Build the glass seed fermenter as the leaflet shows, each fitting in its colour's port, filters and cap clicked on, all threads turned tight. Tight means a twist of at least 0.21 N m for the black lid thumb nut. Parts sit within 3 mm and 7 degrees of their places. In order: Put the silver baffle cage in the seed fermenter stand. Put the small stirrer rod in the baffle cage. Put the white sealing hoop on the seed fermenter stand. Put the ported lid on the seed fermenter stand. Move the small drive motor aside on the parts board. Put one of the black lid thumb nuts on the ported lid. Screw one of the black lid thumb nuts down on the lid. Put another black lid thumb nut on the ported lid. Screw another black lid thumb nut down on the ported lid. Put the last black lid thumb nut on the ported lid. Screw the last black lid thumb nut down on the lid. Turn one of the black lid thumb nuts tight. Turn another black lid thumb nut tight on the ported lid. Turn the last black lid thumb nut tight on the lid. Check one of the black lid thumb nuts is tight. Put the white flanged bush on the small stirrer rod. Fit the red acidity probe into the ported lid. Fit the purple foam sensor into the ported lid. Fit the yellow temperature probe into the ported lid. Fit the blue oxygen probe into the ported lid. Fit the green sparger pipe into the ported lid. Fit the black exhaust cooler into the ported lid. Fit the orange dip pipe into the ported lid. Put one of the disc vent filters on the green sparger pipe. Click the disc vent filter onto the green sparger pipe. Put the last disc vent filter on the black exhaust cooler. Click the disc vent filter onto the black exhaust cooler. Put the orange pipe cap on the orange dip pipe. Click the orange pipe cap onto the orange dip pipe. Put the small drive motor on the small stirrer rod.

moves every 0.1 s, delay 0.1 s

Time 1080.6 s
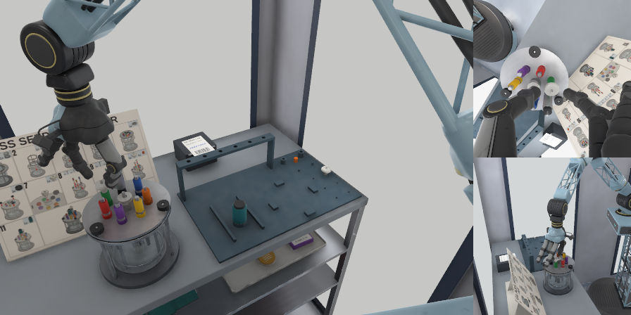C535 R422606386497600502410496543043t500466676i530625657m500532678r470622659e517477352

R500509500
R500506500
R501504500
hold
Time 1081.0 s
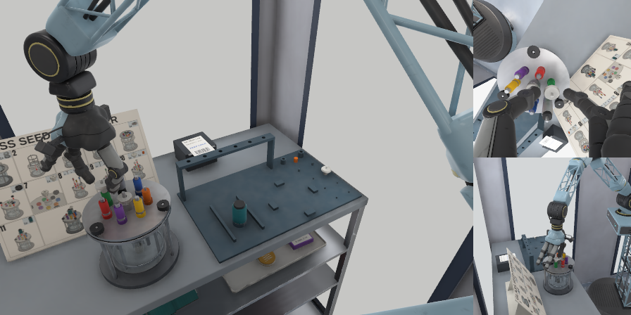C535 R422609387497600501410496543043t500466676i530625657m500532678r470622659e516478353

R500501500
hold
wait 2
Rt500504500m500496500r500503498
Rt500505500m500494500
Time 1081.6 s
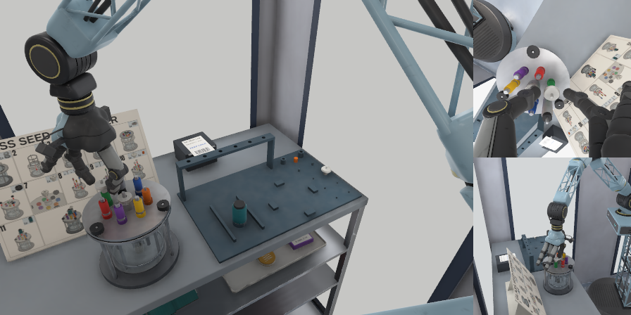C535 R422610387497600502410496543043t500466676i530625657m500532678r470622659e515478353

Rt500505500
Rt500505500m500494500
Rt500505500m500494500
Rt500505500m500494500
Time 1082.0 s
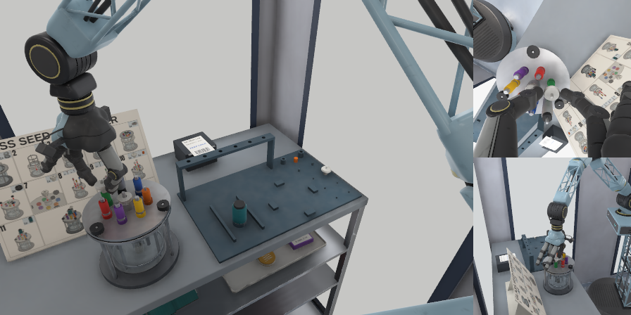C535 R422610387497600502410496543029t500472676i530625657m500525679r470625657e515478353

Rt500501500m500497499
Rt500504498i500497503m500493497r500497503
Rt500507497i500493506m500488495r500493506
Rt500508497i500493506r500493506
R500498500i500492506m500488496r500492506
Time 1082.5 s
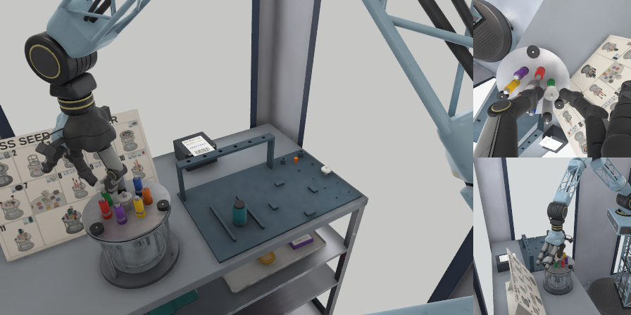C535 R422610387497600502410496543028t500472676i530623659m500523678r470622659e515478353

R500495500t500508498i500492506r500492506
R501494500i500492506r500492506
R501496500i500492505r500492505
Ri500492505r500492505
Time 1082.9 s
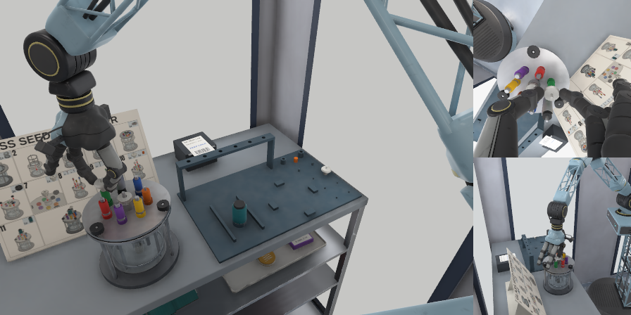C535 R422609387497600502410496543027t500473676i530613666m500523678r470613666e516478353

Ri500492505r500492505
R500499500i500492505r500492505
Ri500492504r500492505
R500500500
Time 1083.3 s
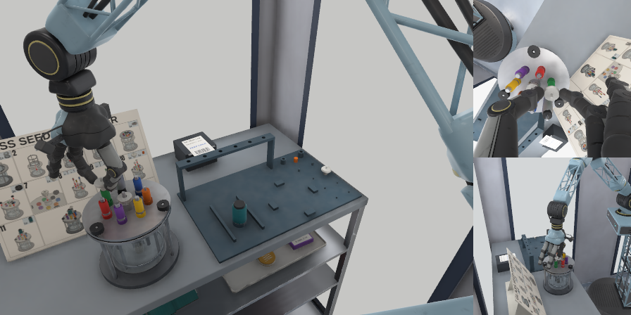C535 R422608387497600501410496543027t500473676i530604672m500523678r470604672e516478353

R500503500
R500505500i500496501r500499500
R500504500
R500502500
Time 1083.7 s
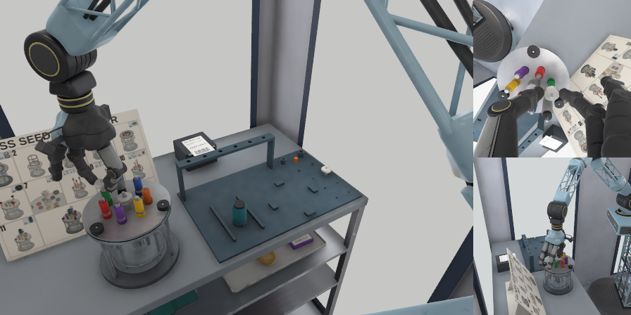C535 R422609387497600501410496543027t500473676i530597675m500523678r470598676e516478353

Ri500499501r500498500
hold
R501500500r500497501
hold
Rt500505499m500493498
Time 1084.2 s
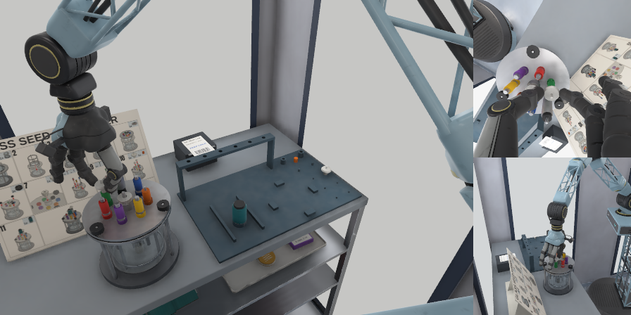C535 R422610387497600501410496543027t500473676i530595676m500523678r470596676e515478353

Rt500501500m500498500r500501500
Rt500499500m500501500
hold
Rt500499500m500501500
Rt500499500
Rt500496500m500504500
Rt500491500i500513493m500509500r500512494
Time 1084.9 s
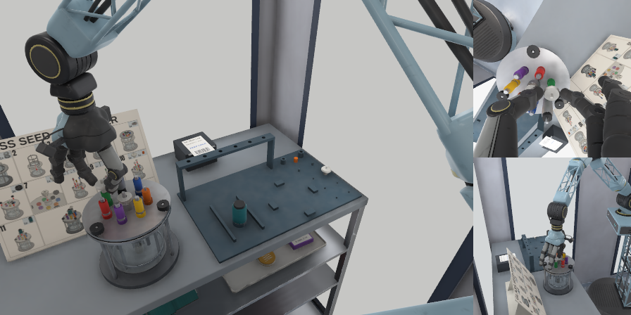C535 R422610387497600502410496543031t500471676i530594677m500525678r470596676e516478353

Rt500493500i500517491r500517490
Rt500496500i500521487m500505500r500520487
Ri500516489r500515490
Ri500514490r500513490
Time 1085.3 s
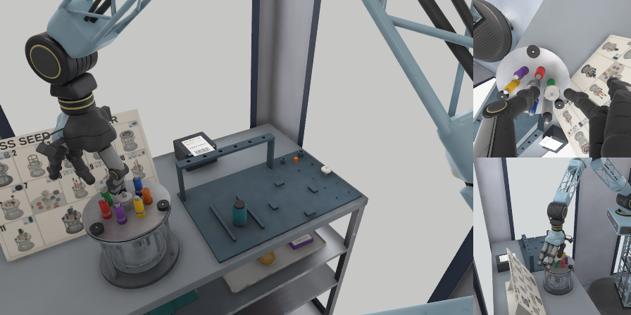C535 R422610387497600502410496543046t500464676i530612667m500533678r470613666e515478353

Ri500509493
Ri500506495r500504496
Rr500505496
hold
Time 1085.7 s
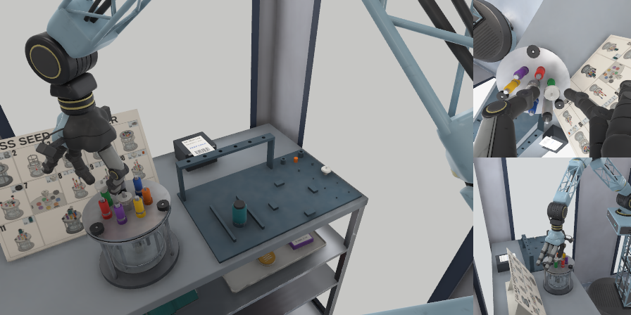C535 R422610387497600502410496543046t500464676i530623658m500533678r470620661e515478353

hold
R500484500r500501499
R500468500
R501452500
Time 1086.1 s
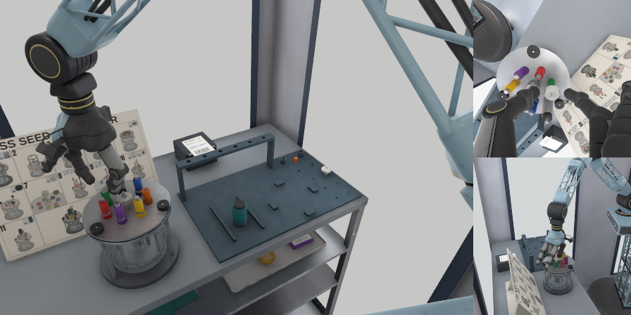C535 R422608387497600501410497543046t500464676i530624657m500533678r470625657e516478353

R506450502500501500500
R521466511501502499500
R539488519501503498500
R550506523501503498500e527490501
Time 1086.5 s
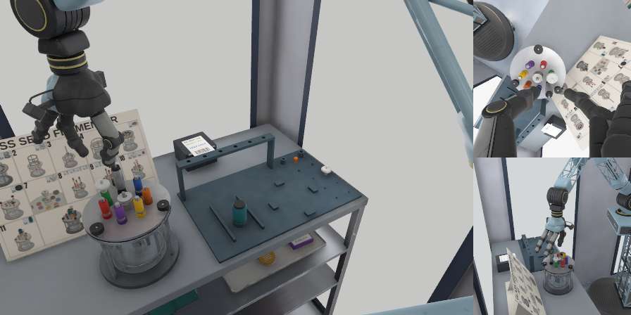C535 R425590388497600503410496544046t500464676i530624657m500533678r470625657e522469347

R551512525502503499500e527492503
R551515524502503499500
R550515524502503498500
R551515524502504498500
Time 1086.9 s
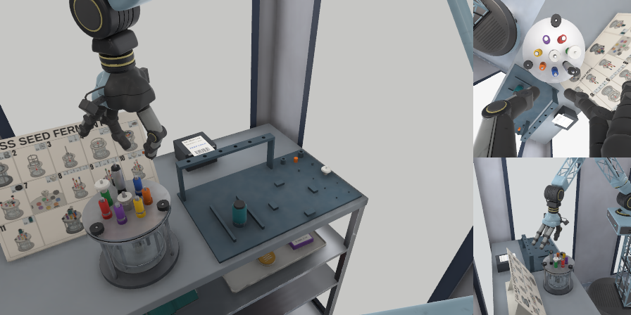C535 R445594398498600505412496548046t500464676i530624657m500533678r470625657e533466347

R550515524503504498500
R551514524503503498500
R550514523502503498500
R551515524502503499500
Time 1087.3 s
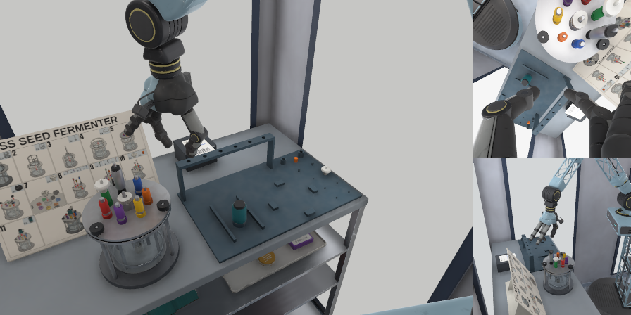C535 R466600408501600509415496552046t500464676i530624657m500533678r470625657e541464348

R550515524502503499500e520501506
R550514524503503498500e519502506
R550515524503504498500e517502507
R550515524502504498500e515502506
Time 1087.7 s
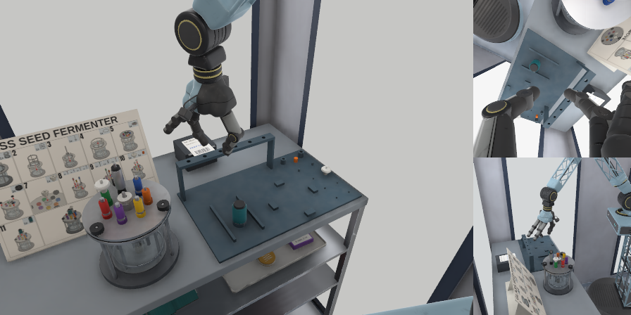C535 R486606418503599511417496556046t500464676i530624657m500533678r470625657e549464350

R550514524502503498500e515503507
R551515523502503498500e515505507
R550515523503503498500e516505508
R550515524503504498500e516506509
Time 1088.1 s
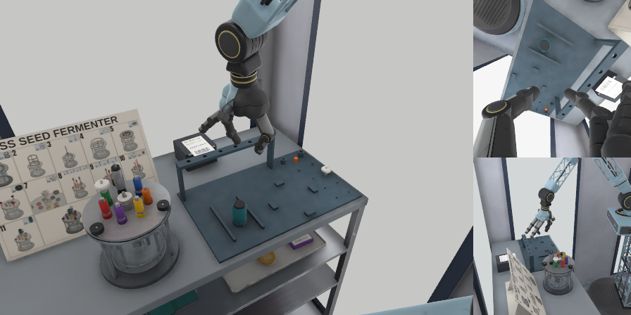C535 R506612428506599514420497559046t500464676i530624657m500533678r470625657e555465353

R550514524502503498500e515507510
R550515524502503498500e515508510
R550515524502503498500
R550515524503504498500
